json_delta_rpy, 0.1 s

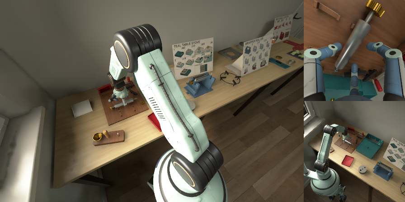R 556 -51 59, 16 -4 -99, 95 -27 17, 66, tips 0 -41 146, 35 20 147, -36 21 146. Base. Camera 25 158 700, 46 -43 -78, -69 -73 0

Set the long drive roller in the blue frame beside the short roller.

{"arm": {"position": {"x": -0.2, "y": 0.0, "z": -4.4}}}
